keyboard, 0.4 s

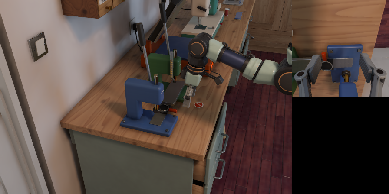R 140 683 993, -13 99 4, -36 -1 -93, 70. Base. Camera 830, -2 56 83, 100 4 0

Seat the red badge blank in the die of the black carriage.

> d43 f41 w74 i2 j4 x16
